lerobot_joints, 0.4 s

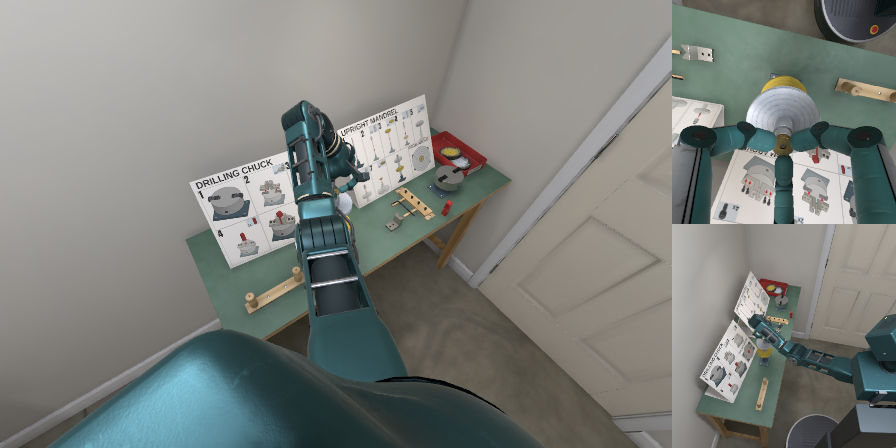R joints -57 59 54 -42 -104 -109, 451 441 267, 1 0 -100, -88 47 0, 18, tips 0 -17 135, 14 8 136, -16 9 136. Torso joints 717. Base. Head 46 52. Camera 80 54 825, 42 44 -79, 72 -69 0
{"j1.pos": -57.0, "j2.pos": 59.1, "j3.pos": 54.0, "j4.pos": -41.5, "j5.pos": -104.3, "j6.pos": -108.7, "grip.pos": 12, "thumb_x.pos": 0.0, "thumb_y.pos": -17.4, "thumb_z.pos": 135.2, "index_x.pos": 13.8, "index_y.pos": 8.0, "index_z.pos": 136.2, "middle_x.pos": -15.9, "middle_y.pos": 9.2, "middle_z.pos": 136.0, "t1.pos": 717.4, "forward.pos": 0.0, "left.pos": 0.0, "turn_left.pos": 0.0, "pan.pos": 46.2, "tilt.pos": 52.3}

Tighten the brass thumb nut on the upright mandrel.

{"j1.pos": -56.7, "j2.pos": 68.0, "j3.pos": 33.9, "j4.pos": -41.2, "j5.pos": -109.5, "j6.pos": -85.2, "grip.pos": 11, "thumb_x.pos": 0.0, "thumb_y.pos": -17.4, "thumb_z.pos": 135.3, "index_x.pos": 13.9, "index_y.pos": 8.0, "index_z.pos": 136.3, "middle_x.pos": -15.9, "middle_y.pos": 9.2, "middle_z.pos": 136.0, "t1.pos": 717.1, "forward.pos": 0.0, "left.pos": 0.0, "turn_left.pos": 0.0, "pan.pos": 46.2, "tilt.pos": 52.3}
